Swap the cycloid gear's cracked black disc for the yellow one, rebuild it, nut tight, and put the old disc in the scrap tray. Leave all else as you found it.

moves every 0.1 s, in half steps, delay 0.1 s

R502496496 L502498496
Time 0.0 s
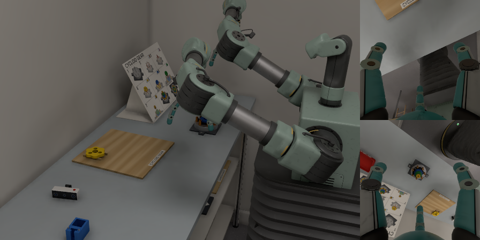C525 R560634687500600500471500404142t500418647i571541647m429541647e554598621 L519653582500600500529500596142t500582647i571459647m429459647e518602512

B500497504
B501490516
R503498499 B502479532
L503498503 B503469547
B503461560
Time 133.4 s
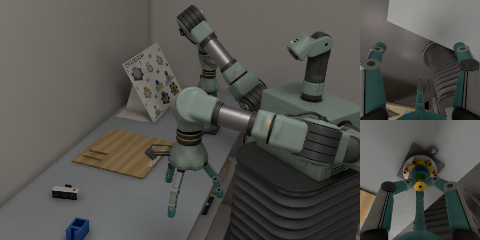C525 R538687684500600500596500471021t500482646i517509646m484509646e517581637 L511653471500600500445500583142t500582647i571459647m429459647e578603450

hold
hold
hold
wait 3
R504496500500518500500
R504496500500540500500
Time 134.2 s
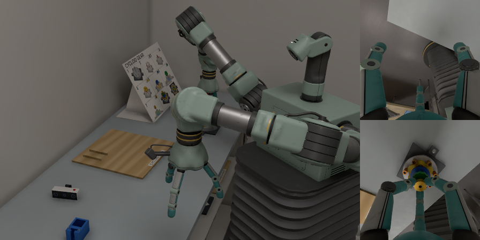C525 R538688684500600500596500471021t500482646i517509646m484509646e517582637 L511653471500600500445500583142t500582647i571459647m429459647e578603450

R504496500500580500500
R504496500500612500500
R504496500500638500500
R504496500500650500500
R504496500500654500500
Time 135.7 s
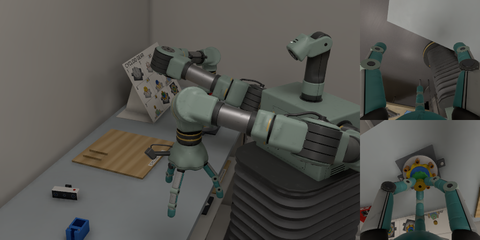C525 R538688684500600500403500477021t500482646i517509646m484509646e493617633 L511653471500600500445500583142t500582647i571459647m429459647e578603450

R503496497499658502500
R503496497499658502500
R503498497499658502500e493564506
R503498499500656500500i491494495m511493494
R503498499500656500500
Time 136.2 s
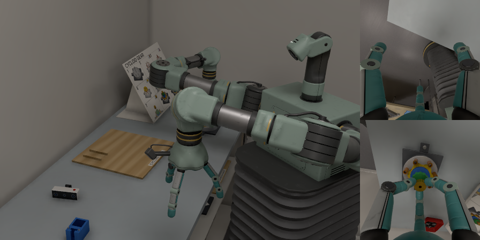C525 R539688684500600500430500571021t500482646i516510646m483509647e491630634 L511653471500600500445500583142t500582647i571459647m429459647e578603450

R503496499500656500500
R503496499499656502500
R503496499499648502500
R503496499499632502500
R503494499500594500500
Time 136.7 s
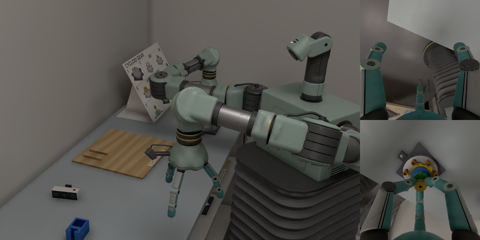C525 R539688684500600500513500599021t500483646i516510646m484509646e491642636 L511653471500600500445500583142t500582647i571459647m429459647e578603450

R503492499
R503492499500524500500
hold
hold
hold
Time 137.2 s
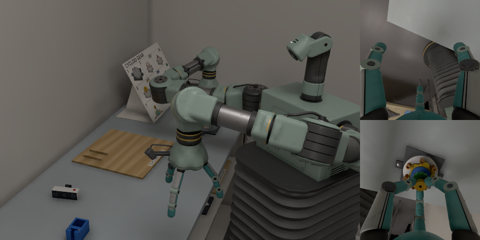C525 R538688684500600500551500586021t500482646i517510646m484509646e492647637 L511653471500600500445500583142t500582647i571459647m429459647e578603450

Rm510494495
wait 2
R502494501t500504499i495497498m505497498
R504496502500496500500t500499500i499500500m500499500
R504498502500488500500t500499500i501501500m499500500
R504498502500474500500t500498500i502501500m498501500
R503498499500440500500t500497499i503502499m497502499
R503498499500402500500i503502500
R503498499499372502500t500497500i502501500
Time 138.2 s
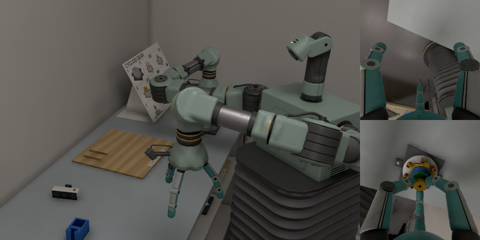C525 R539687684500600500542500591026t500479647i519511646m481510647e492646637 L511653471500600500445500583142t500582647i571459647m429459647e578603450

R503498499499358502500
R503496499499352502500
R503496499502352501500t500499500
R502496501502350501500m499501500
R502498501502350501500
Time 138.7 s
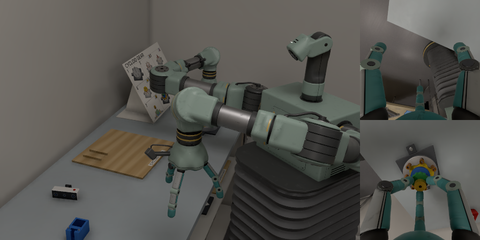C525 R539688684500600499456500590031t500476647i521512646m480511646e491635635 L511653471500600500445500583142t500582647i571459647m429459647e578603450

R502496501500350500500
R503498499500350500500
R504496500500350500500e511428490
R504496500500350500500
R504496500500350500500
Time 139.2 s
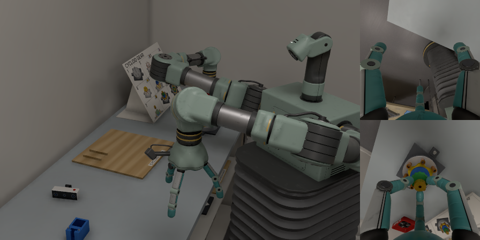C525 R538688684500600500401500514032t500476646i521512646m479512646e492623634 L511653471500600500445500583142t500582647i571459647m429459647e578603450

R503498499502350501500
R502498501502350501500
R503498499502350501500
R503496499500350500500
R503496499500348500500
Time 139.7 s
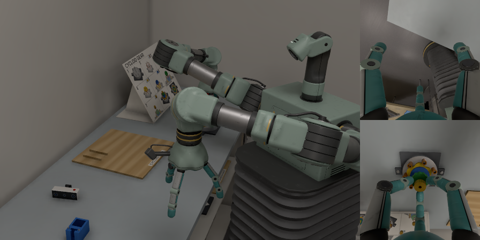C525 R539688684500600500433499426032t500476646i521512646m479512646e496609634 L511653471500600500445500583142t500582647i571459647m429459647e578603450

R503496499500348500500
R502496501502350501500
R502496501502350501500e549426504
R502498501502350501500
R503498499500350500500
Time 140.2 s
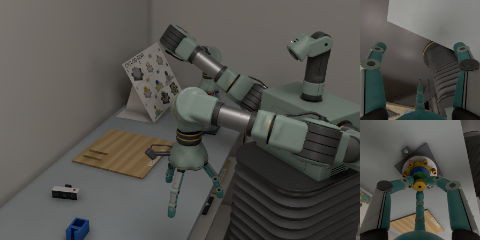C525 R539687684500600500524500403032t500476646i521512646m479512646e504596634 L511653471500600500445500583142t500582647i571459647m429459647e578603450

R503498499500350500500
R503496499500350500500
R502496501502350501500e555448513
R502496501502358501500
R503498499500374500500
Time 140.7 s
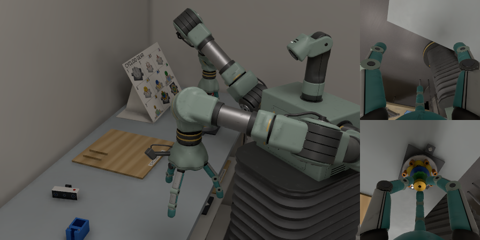C525 R539688684500600500590500457032t500476646i521512646m479512646e516583637 L511653471500600500445500583142t500582647i571459647m429459647e578603450

R503498499500410500500
hold
hold
R502496501500492500500
hold
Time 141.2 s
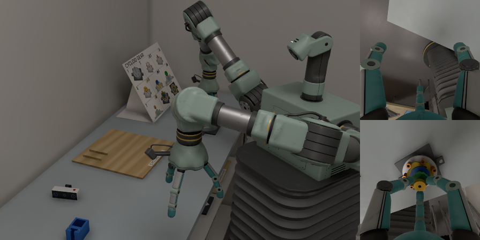C525 R539688684500600500597500523032t500476646i521512646m479512646e523577640 L511653471500600500445500583142t500582647i571459647m429459647e578603450

hold
hold
R504498500500502500500t500504500i497498500m503499500
Ri496498500m503498500
R504498500500504500500t500505500
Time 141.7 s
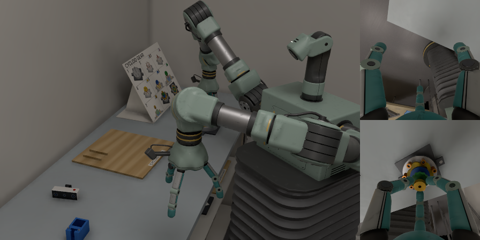C525 R538687684500600500597500524031t500477646i520511646m479512646e523577640 L511653471500600500445500583142t500582647i571459647m429459647e578603450

R503498499500508500500t500505500i496498500m503498500
R503496499500520500500t500499500i496498500m503498500
R503498499500540500500t500499500i496498500m503498501e471520487
R503498499500576500500t500504499i497498499m502499499
R503498499500612500500t500508497i494497496m505497497
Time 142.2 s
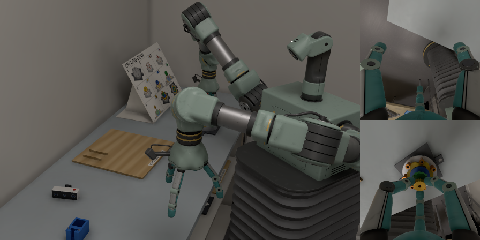C525 R539687684500600500599500512024t500479647i516509647m483510647e522578639 L511653471500600500445500583142t500582647i571459647m429459647e578603450

R503498499500638500500t500511496i489495494m509494495
R504498500500652500500m508495496
R504496500502658501500m508494495
R504496500502660501500
R504496500502660501500
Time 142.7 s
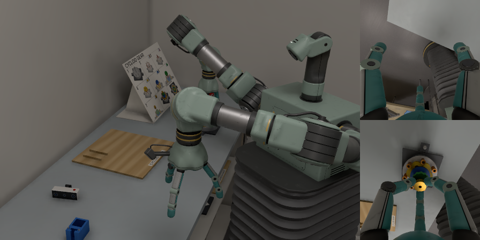C525 R538688684500600500578500438021t500481647i516509646m484510646e509589636 L511653471500600500445500583142t500582647i571459647m429459647e578603450

R504496500500660500500m508495496
R504496500500660500500
R503496499500660500500
R503496499500660500500
R503496499500660500500
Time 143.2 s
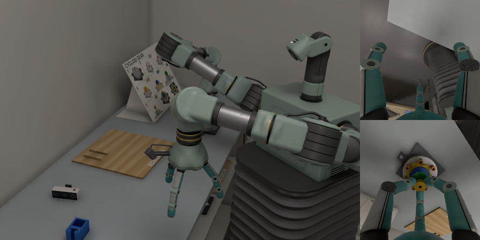C525 R539688684500600500486500401021t500482647i516509646m483509646e499604633 L511653471500600500445500583142t500582647i571459647m429459647e578603450

R503496499499660502500
R503496499499660502500
R503496499500660500500
R503498499500660500500
R503496499500660500500
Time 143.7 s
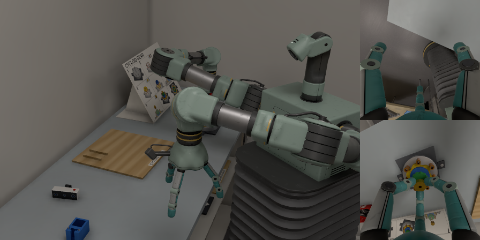C525 R539688684500600500404500472021t500482647i516509646m483510646e493618633 L511653471500600500445500583142t500582647i571459647m429459647e578603450

R503496499502660501500
R503496499500660500500
R504496500500660500500
R504496502500660500500
R504496502502660501500i489493494m508494496
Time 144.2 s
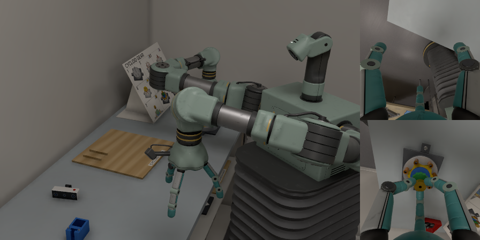C525 R539688684500600500427500569021t500482646i516509646m483510646e491632634 L511653471500600500445500583142t500582647i571459647m429459647e578603450

R504496502502660501500
R504496500502660501500
R504496500500652500500
R504498500499636502500
R504496500499596502500
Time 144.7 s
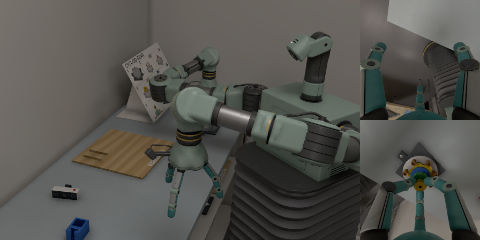C525 R538688684500600500521500598021t500482647i516509646m484509646e491645637 L511653471500600500445500583142t500582647i571459647m429459647e578603450

R504496500500556500500
R504496500500524500500
hold
hold
hold
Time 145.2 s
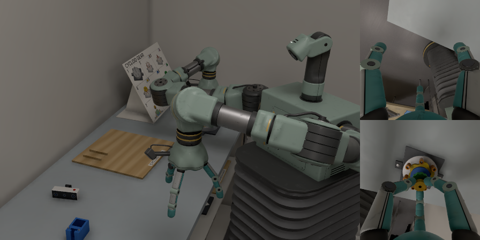C525 R538688684500600500552500585021t500482647i516509646m484509646e492650638 L511653471500600500445500583142t500582647i571459647m429459647e578603450

R504496500500498500500t500507497i491496496m506496497
R504498500500496500500t500502499i497498499m502499499
R504498500500488500500t500499500i501500500m499500500
R503498499500474500500t500498500i502501500m498501500e494484489
R503498499500438500500t500497500i503502500m497502500
R503498499500402500500t500497500i503502500m497502500
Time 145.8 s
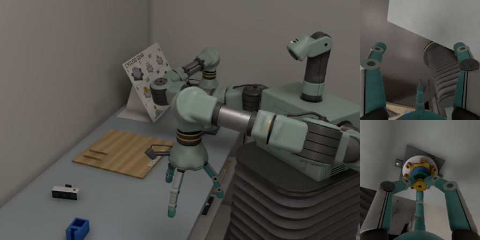C525 R539688684500600500545500589025t500479647i518509647m482510646e492649638 L511653471500600500445500583142t500582647i571459647m429459647e578603450

R503498499500372500500m499501500
R503496499500358500500t500498500m499501501
R502496501500352500500i501501500
R502496501499352502500
R502498501499350502500m499501500
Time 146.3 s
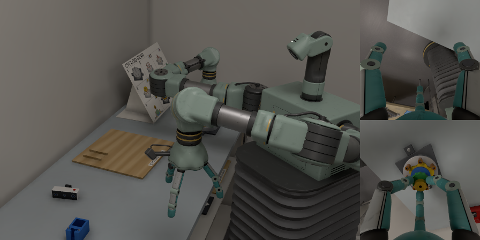C525 R539688684500600500465500594032t500476647i521511647m480512647e491639636 L511653471500600500445500583142t500582647i571459647m429459647e578603450

R502496501502350501500
R503496499502350501500
R503496499502350501500
R503496499500350500500
R503498499500350500500
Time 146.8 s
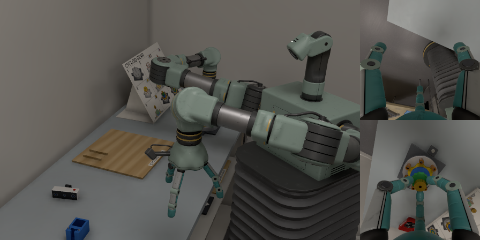C525 R539688684500600500406500533033t500476647i521512647m479512646e491627634 L511653471500600500445500583142t500582647i571459647m429459647e578603450

R503498499500350500500
R502498501500350500500
R502496501500350500500
R502496501500348500500
R503496499502348501500
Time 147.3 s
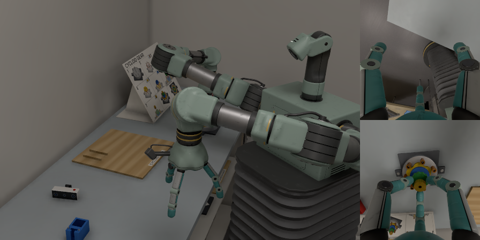C525 R538688684500600499426500433033t500476647i521512647m479512646e494615634 L511653471500600500445500583142t500582647i571459647m429459647e578603450

R503498499502350501500
R504496500502350501500
R504496500500350500500
R504496500500350500500
R503498499500350500500e549426504
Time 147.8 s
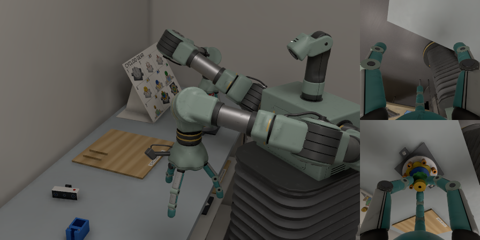C525 R539688684500600500515500401033t500476647i521512647m479512646e500601634 L511653471500600500445500583142t500582647i571459647m429459647e578603450

R502498501500350500500
R502498501500350500500
R502496501502350501500
R503496499502350501500
R503496499502358501500
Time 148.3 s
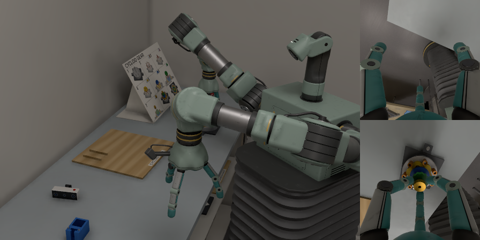C525 R539688684500600500590500457033t500476647i521512647m479512646e510588636 L511653471500600500445500583142t500582647i571459647m429459647e578603450

R503498499500372500500
R502498501500410500500
R502498501500448500500
hold
hold
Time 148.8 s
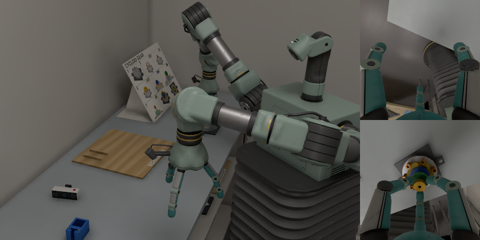C525 R539688684500600500598500521033t500476647i521512647m479512646e522578639 L511653471500600500445500583142t500582647i571459647m429459647e578603450

hold
hold
Rt500505500i496498500m503498500
R503496499500502500500t500506500i495498500m504498500
R503496499500504500500t500506500i495498500m504498500
R503496499500508500500t500501500i495497500m504497500
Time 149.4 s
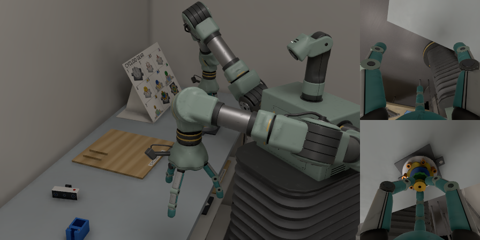C525 R538688684500600500597500524026t500480647i518510647m481511647e522578639 L511653471500600500445500583142t500582647i571459647m429459647e578603450

R504498500500520500500t500500499i495497500m504497500
R504498500500540500500t500503499i498499499m501499500
R503498499499576502500t500507498i494497497m504498498
R503498499500612500500t500511496i490496494m508495495
R503498499500638500500t500512495i487494493m510493494
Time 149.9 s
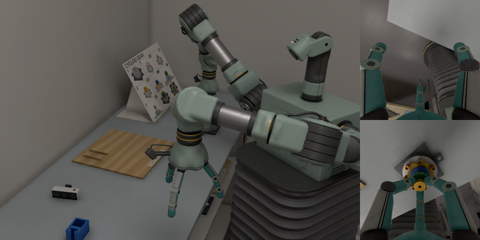C525 R538688684500600500600500507023t500480647i517509647m483510647e519580638 L511653471500600500445500583142t500582647i571459647m429459647e578603450

R504498500500652500500
R504498500500658500500t500510496
R504496500500660500500
R504496500500660500500i488495494
R503496499500660500500
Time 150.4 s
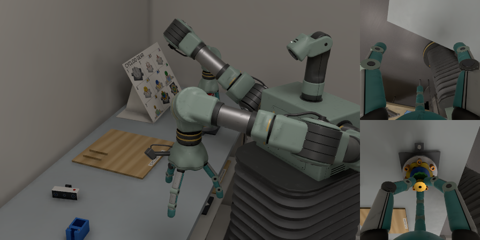C525 R538688684500600500555500417021t500481647i516508646m484510646e506592635 L511653471500600500445500583142t500582647i571459647m429459647e578603450

R503498499500660500500
R503498499500660500500
R503496499500660500500
R503496499500660500500
R503496499500660500500
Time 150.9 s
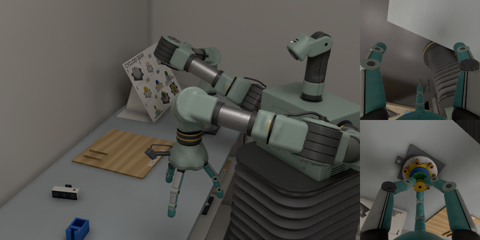C525 R539688684500600500456500410021t500481647i516508646m484510646e497607633 L511653471500600500445500583142t500582647i571459647m429459647e578603450

R503496499500660500500
R503498499500660500500
R503498499500660500500
R503496499500660500500
R502496501502660501500
